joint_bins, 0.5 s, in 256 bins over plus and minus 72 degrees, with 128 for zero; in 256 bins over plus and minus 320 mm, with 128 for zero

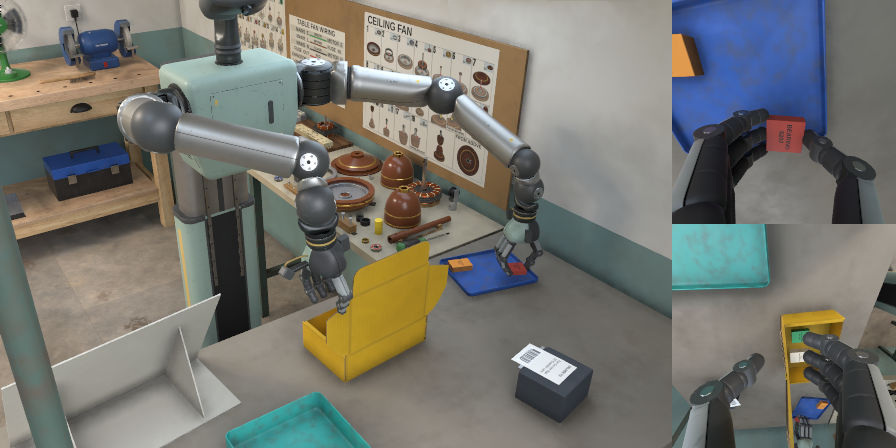R joints 109 20 -115 77 -69 29 -31, 619 -101 1050, -4 17 -98, -100 0 4, 44, tips 0 -32 145, 23 30 146, 0 30 147, -23 30 146. L joints 88 52 -123 53 -60 19 -24, 567 562 848, 1 -1 -100, 52 86 -1, 37, tips 0 29 144, 23 -26 146, 0 -26 146, -23 -25 147. Torso joints 788. Base. Camera 1515 -747 1834, -70 52 -48, 59 80 0

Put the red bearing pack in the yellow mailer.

128 128 128 127 128 128 128 89 128 128 128 128 128 128 128 128 128 128 128 128 140 136 138 175 115 107 171 45 128 128 128 128 128 128 128 128 128 128 128 128 128 128 128 128
